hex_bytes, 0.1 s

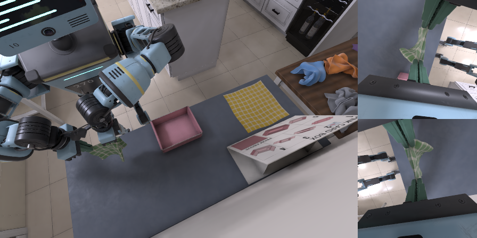R -387 595 185, 16 98 8, 40 1 -91, 3. L -300 596 221, -15 99 -7, -40 0 92, 2. Base. Camera 819, -5 89 45, 100 6 0

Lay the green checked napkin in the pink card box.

800800800800800800FC8800800800800800800FD18008717FD
